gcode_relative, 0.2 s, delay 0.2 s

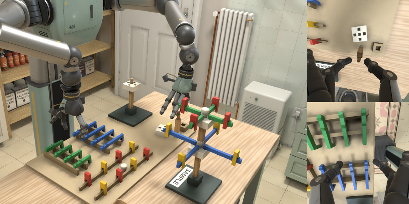R 370 -288 86, 0 0 -100, -100 3 0, 75, tips 0 -47 145, 23 102 130, 0 45 146, -23 102 130. L 649 36 145, -1 -12 -99, -1 99 -12, 30, tips 0 25 145, 23 -103 129, 0 -23 146, -23 -100 132. Base. Camera 1214 -1026 795, -49 74 -46, 82 57 6

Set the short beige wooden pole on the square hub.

T1 G91 G1 X0.0 Y0.0 Z0.0 A0.0 B0.0 C0.0 S43.6
T1 M100 (thumb) 0.0 5.3 0.0
T1 M100 (middle) 0.0 -7.0 0.0
T2 G91 G1 X0.3 Y-0.4 Z-8.8 A0.0 B0.0 C0.0 S0.0
T2 M100 (thumb) 0.0 -8.3 -3.0
T2 M100 (index) 0.0 2.8 2.8
T2 M100 (middle) 0.0 11.6 -5.1
T2 M100 (ring) 0.0 1.9 1.8
